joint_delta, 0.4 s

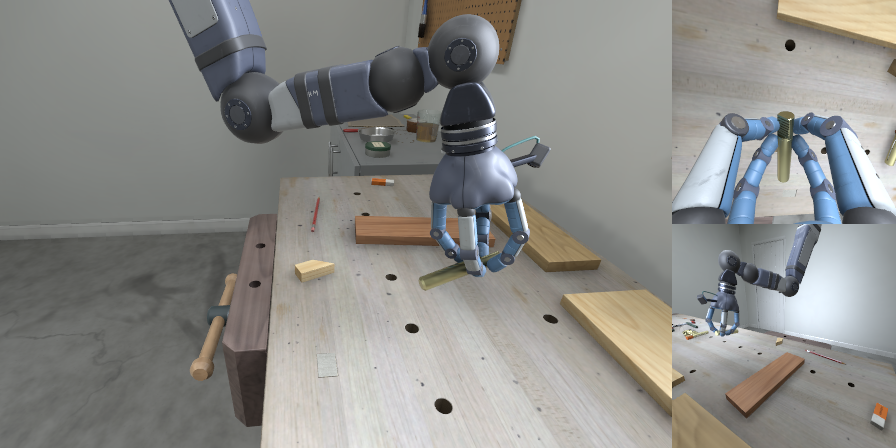R joints 24 14 100 0 -100 99, 400 -177 106, 23 -10 -97, -54 -84 -4, 20, tips 0 -18 145, 19 4 145, 3 19 145, -16 -3 144. Torso joints 624. Base. Camera 185 -559 366, 6 88 -47, 100 -6 2

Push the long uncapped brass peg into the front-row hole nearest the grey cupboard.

R361391643530617542485t501516491i477483486m490479488r519515488 B500500500
